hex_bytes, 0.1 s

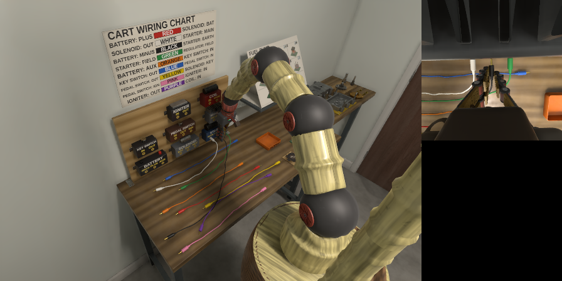R 69 860 1034, -11 98 14, 77 0 64, 11. Camera 1833, 1 65 76, 100 -1 0

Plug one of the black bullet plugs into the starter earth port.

801800800800800800FFF
